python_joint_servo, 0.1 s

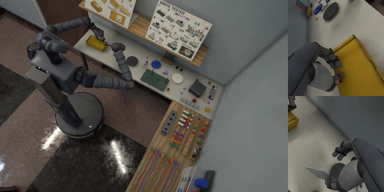R joints 46 49 -29 125 53 -96 38, 497 -229 965, 0 1 -100, 98 17 0, 51, tips 15 14 124, 24 80 125, 6 80 126, -10 40 66, -21 39 59. L joints 68 25 -66 76 91 -66 -47, 596 34 867, 10 -3 -99, -5 100 -4, 12, tips 18 -37 121, 23 -62 123, 6 -67 124, -10 -40 64, -21 -39 58. Torso joints 627. Base. Camera -409 -750 2324, 42 9 -90, 44 -89 12
right.servo_j([0.807, 0.859, -0.508, 2.176, 0.922, -1.684, 0.657])
right.gripper.move(0.051)
right.move_thumb(0.015, 0.014, 0.124)
right.move_index(0.024, 0.080, 0.125)
right.move_middle(0.006, 0.080, 0.126)
right.move_ring(-0.010, 0.040, 0.066)
right.move_little(-0.021, 0.039, 0.059)
left.servo_j([1.185, 0.440, -1.148, 1.326, 1.582, -1.158, -0.825])
left.gripper.move(0.012)
left.move_thumb(0.018, -0.037, 0.121)
left.move_index(0.023, -0.062, 0.123)
left.move_middle(0.006, -0.067, 0.124)
left.move_ring(-0.010, -0.040, 0.064)
left.move_little(-0.021, -0.039, 0.058)
torso.move(0.627)
base.move(0.000, 0.000, 0.000)

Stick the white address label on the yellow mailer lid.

right.servo_j([0.815, 0.851, -0.519, 2.163, 0.915, -1.687, 0.650])
right.gripper.move(0.052)
right.move_thumb(0.014, 0.014, 0.125)
left.servo_j([1.170, 0.434, -1.157, 1.301, 1.576, -1.151, -0.849])
left.gripper.move(0.028)
left.move_thumb(0.015, -0.026, 0.124)
left.move_index(0.024, -0.068, 0.125)
left.move_middle(0.006, -0.068, 0.125)
